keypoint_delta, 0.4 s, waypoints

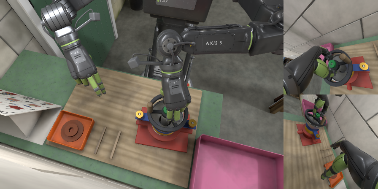R -184 534 338, 1 100 -1, 49 -1 -87, 96, tips 15 -12 123, 24 106 124, 6 106 125, -10 41 67, -21 40 59. L 69 553 229, 0 100 -1, -22 1 98, 42, tips 15 -18 124, 24 -75 126, 6 -75 125, -10 -40 66, -21 -39 60. Base. Camera 787, -3 89 46, 100 3 0

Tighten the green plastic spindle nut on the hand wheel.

R500500500t500500500i500500500m500500500l500500499 L500500500503500487497500512t500493500i500509500m500507501r500500500l501500499 B500500500
